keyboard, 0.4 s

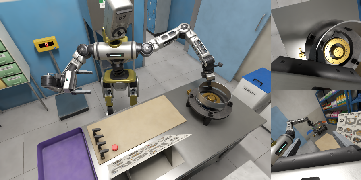R -249 544 599, 99 10 9, 6 28 -96, 110. L 539 761 818, 35 94 0, -1 0 -100, 4. Base. Camera 946, 0 71 70, 100 1 0

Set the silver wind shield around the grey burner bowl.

L> d1 f7 x3
